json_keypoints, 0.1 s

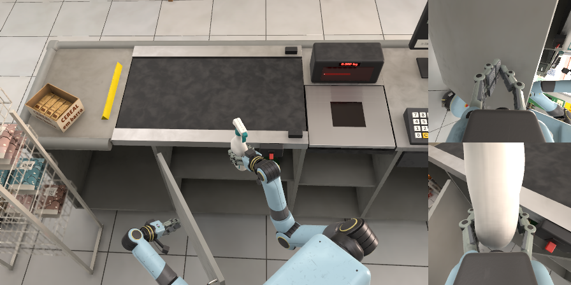R 645 -234 883, 86 -12 -50, -14 -99 -1, 59. L 642 119 709, -2 -81 -58, -13 -57 81, 0. Camera -35 362 2305, 45 -32 -83, -66 -75 -7
{"right": {"points": [541.4, -219.7, 942.3, 650.2, -195.1, 883.1, 639.0, -273.0, 882.5]}, "left": {"points": [644.3, 216.4, 778.9, 640.5, 113.0, 717.3, 643.0, 124.5, 701.1]}}

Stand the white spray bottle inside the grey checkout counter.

{"right": {"points": [532.6, -223.4, 889.3, 637.6, -196.6, 829.3, 634.7, -258.6, 828.6]}, "left": {"points": [644.0, 216.2, 779.1, 640.3, 112.9, 717.4, 642.8, 124.4, 701.3]}}
